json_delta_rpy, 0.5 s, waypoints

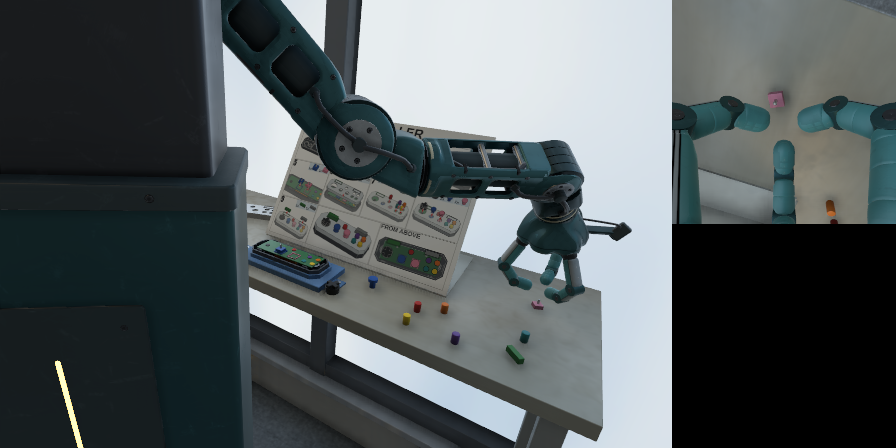R 110 -582 40, 6 -14 -99, -59 79 -14, 26, tips 0 -21 136, 18 11 136, -19 11 137. Base. Camera -400 -141 376, 91 -15 -38, -14 -99 6

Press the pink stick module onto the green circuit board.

{"arm": {"position": {"x": 9.6, "y": -11.9, "z": -14.9}, "rotation": {"roll": 2.9, "pitch": -0.2, "yaw": -17.8}, "thumb": {"thumb_x": 0.0, "thumb_y": 0.5, "thumb_z": 0.0}, "index": {"index_x": -0.7, "index_y": -0.5, "index_z": -0.1}, "middle": {"middle_x": 0.2, "middle_y": 0.0, "middle_z": -0.1}}}
